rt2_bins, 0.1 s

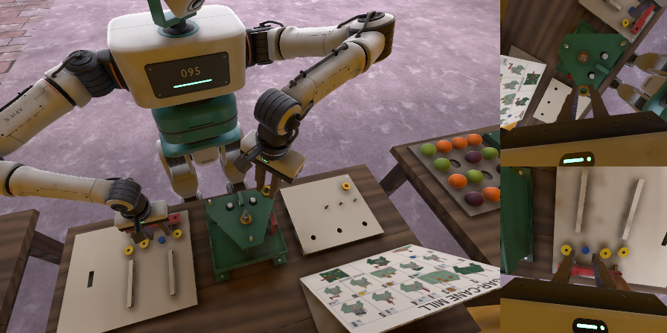R 357 -225 40, 0 0 -100, -10 -100 0, 42. L 435 103 258, 0 1 -100, -83 -56 0, 27. Base. Camera 688 -46 760, -54 22 -81, 35 94 2

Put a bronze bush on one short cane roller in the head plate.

0 128 128 128 128 128 128 172 126 112 136 128 130 124 255 128 128 128
